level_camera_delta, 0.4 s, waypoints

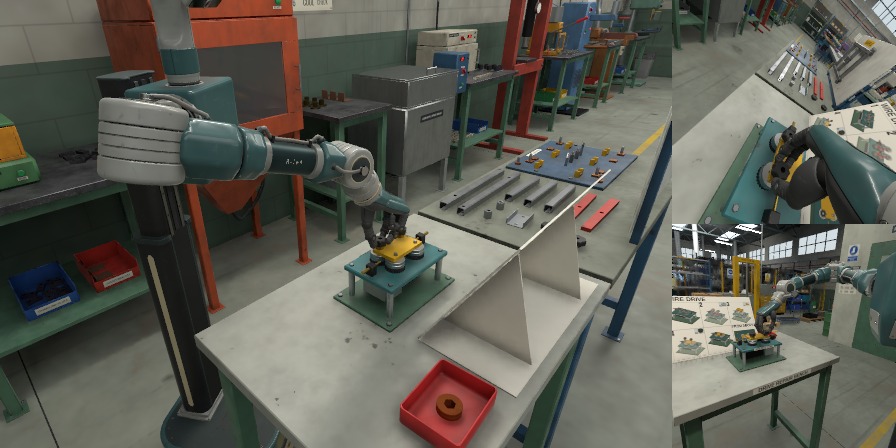R 80 428 745, -1 100 2, 77 0 64, 19, tips 15 29 124, 24 63 125, 5 63 125, -10 42 57, -22 41 51. Base. Camera 566, -1 46 89, 100 3 0

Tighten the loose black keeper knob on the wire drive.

R499500501499568501485t503526490i497486495m500487494r500501499l500500500 B500500500
